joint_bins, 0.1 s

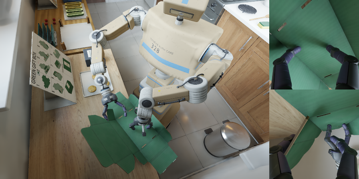R joints 76 22 -93 74 -19 9 -8, 538 21 803, 30 82 -48, -88 44 19, 87, tips 0 -53 146, 0 50 147. L joints 102 4 -117 61 -72 20 -75, 480 155 768, -2 1 -100, 72 -69 -2, 65, tips 0 39 145, 0 -42 147. Torso joints 381. Base. Camera 778 284 1608, -47 -33 -82, -65 76 7

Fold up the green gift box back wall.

128 130 124 133 133 126 115 137 128 130 127 128 128 128 128 128 128 128 128 128 128 148 128 129 128 128 128 128 128 128 128 128
